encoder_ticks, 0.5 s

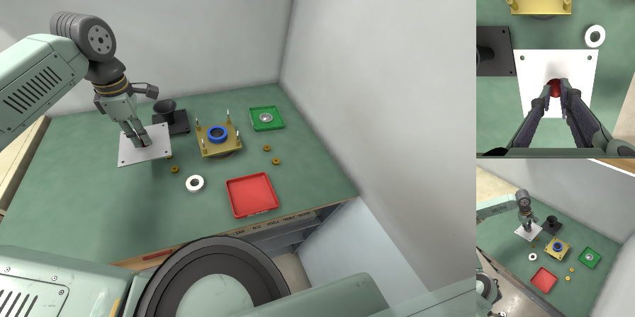R joints -74 105 75 108 71 99 51, 655 137 143, 0 0 -100, -100 -4 0, 16. Torso joints 597. Base. Head -15 52. Camera 229 -20 520, 60 -16 -79, -26 -96 0
1202,3244,2899,3272,2853,3178,2627,16,597,0,0,2048,1875,2638

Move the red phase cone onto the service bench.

1090,3181,2952,3264,2933,3154,2770,10,597,0,0,2048,1875,2638
